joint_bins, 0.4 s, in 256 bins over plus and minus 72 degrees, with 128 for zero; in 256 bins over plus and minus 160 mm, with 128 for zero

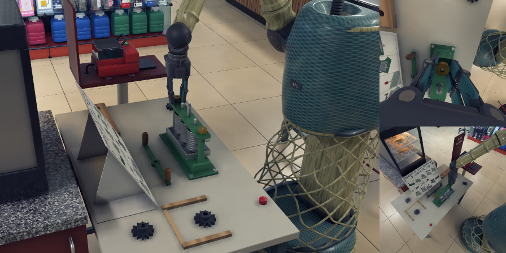R joints 153 7 16 113 160 45 136, 665 -130 180, -1 -1 -100, -94 33 0, 29. Torso joints 542. Base. Camera 1485 1159 969, -48 -71 -51, -84 54 4

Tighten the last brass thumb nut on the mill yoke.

120 147 146 128 96 139 77 88 129 128 128 128
